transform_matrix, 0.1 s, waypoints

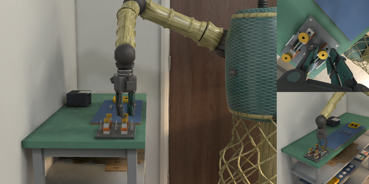R 714 0 78, 0 0 -100, -100 -7 0, 33. Camera 1219 1398 394, -37 -92 -16, -93 37 0
matrix: 0.066 -0.998 -0.003 0.714 -0.998 -0.066 -0.001 0.000 0.001 0.003 -1.000 0.078; gripper: 0.033

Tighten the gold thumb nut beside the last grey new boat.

matrix: 0.512 -0.859 -0.002 0.713 -0.859 -0.512 -0.002 0.001 0.001 0.003 -1.000 0.078
